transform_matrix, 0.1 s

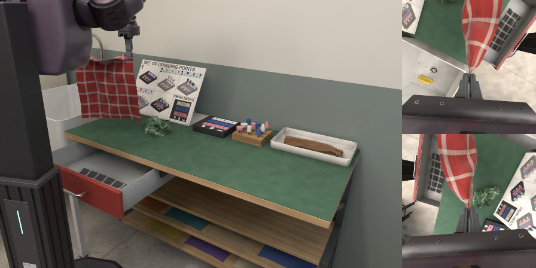R 454 -117 1187, 0 0 -100, 100 5 0, 2. L 445 112 1188, 0 0 -100, -100 -4 0, 2. Base. Camera -856 -659 1404, 91 16 -38, 18 -98 2
right matrix: -0.047 0.999 0.000 0.454 0.999 0.047 0.002 -0.117 0.002 0.000 -1.000 1.187; gripper: 0.002
left matrix: 0.043 -0.999 0.001 0.445 -0.999 -0.043 -0.003 0.112 0.003 -0.001 -1.000 1.188; gripper: 0.002
base: 0.000 0.000 0.000

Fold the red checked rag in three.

right matrix: -0.046 0.999 0.000 0.454 0.999 0.046 0.002 -0.117 0.002 0.000 -1.000 1.188; gripper: 0.000
left matrix: 0.042 -0.999 0.001 0.445 -0.999 -0.042 -0.003 0.112 0.003 -0.001 -1.000 1.188; gripper: 0.000
